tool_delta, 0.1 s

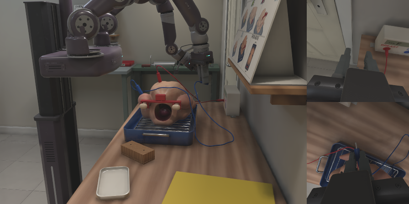R 208 249 1191, 12 99 2, 41 -3 -91, 11. L 271 280 1507, 79 61 -6, -13 8 -99, 34. Base. Camera 1283, -1 27 96, 100 2 0

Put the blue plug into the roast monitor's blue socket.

R529468535492509520489 L500500500 B500500500
